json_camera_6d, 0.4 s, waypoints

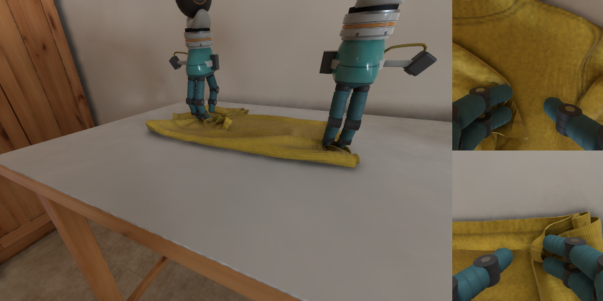R 198 -32 331, 5 84 54, -41 51 -75, 27, tips 0 -23 145, 12 22 147, -12 22 146. L -50 -106 482, 6 83 55, 41 -52 75, 29, tips 0 24 146, 12 -22 147, -12 -22 146. Base. Head 24 26. Camera 949, 0 -90 -44
{"right": {"position": [0.198, -0.032, 0.331], "rotation": [0.910, 0.183, -0.373, -0.412, 0.514, -0.752], "gripper": 0.027, "thumb": [0.000, -0.023, 0.145], "index": [0.012, 0.022, 0.147], "middle": [-0.012, 0.022, 0.146]}, "left": {"position": [-0.050, -0.106, 0.482], "rotation": [-0.911, -0.184, 0.369, 0.409, -0.525, 0.747], "gripper": 0.029, "thumb": [0.000, 0.024, 0.146], "index": [0.012, -0.022, 0.147], "middle": [-0.012, -0.022, 0.146]}, "base": [0.000, 0.000, 0.000], "head": [0.419, 0.451]}

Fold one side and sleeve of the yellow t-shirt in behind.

{"right": {"position": [0.198, -0.036, 0.329], "rotation": [0.909, 0.183, -0.374, -0.412, 0.515, -0.752], "gripper": 0.034, "thumb": [0.000, -0.028, 0.145], "index": [0.012, 0.026, 0.147], "middle": [-0.012, 0.026, 0.146]}, "left": {"position": [-0.050, -0.112, 0.479], "rotation": [-0.911, -0.184, 0.369, 0.409, -0.526, 0.746], "gripper": 0.040, "thumb": [0.000, 0.033, 0.146], "index": [0.012, -0.031, 0.147], "middle": [-0.012, -0.031, 0.146]}, "base": [0.000, 0.000, 0.000], "head": [0.419, 0.451]}
